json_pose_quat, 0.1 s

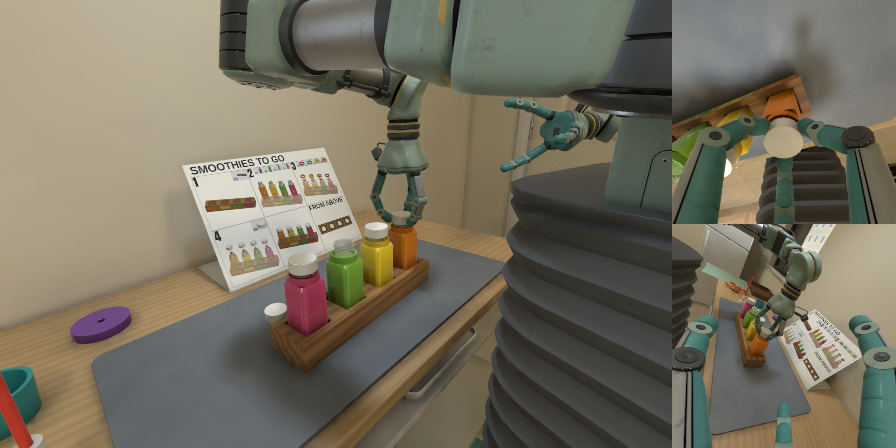R 424 -223 288, 15 99 -8, 99 -15 1, 142, tips 0 -82 147, 71 41 147, -71 41 147. L 461 68 156, 0 0 -100, 48 -88 0, 35, tips 0 25 146, 22 -13 146, -24 -12 146. Base. Camera -33 446 346, 86 -40 -31, -44 -90 -5
{"right": {"position": [0.424, -0.223, 0.288], "rotation": [0.438, -0.554, -0.483, -0.518], "gripper": 0.142, "thumb": [0.000, -0.082, 0.147], "index": [0.071, 0.041, 0.147], "middle": [-0.071, 0.041, 0.147]}, "left": {"position": [0.461, 0.068, 0.156], "rotation": [0.000, -0.969, -0.246, 0.000], "gripper": 0.035, "thumb": [0.000, 0.025, 0.146], "index": [0.022, -0.013, 0.146], "middle": [-0.024, -0.012, 0.146]}, "base": [0.000, 0.000, 0.000]}

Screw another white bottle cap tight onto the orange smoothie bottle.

{"right": {"rotation": [0.437, -0.555, -0.483, -0.518]}, "left": {"position": [0.461, 0.069, 0.156], "rotation": [0.001, -1.000, 0.008, 0.000], "gripper": 0.020, "thumb": [0.000, 0.007, 0.138], "index": [-0.002, 0.001, 0.132], "middle": [0.003, 0.000, 0.132]}}
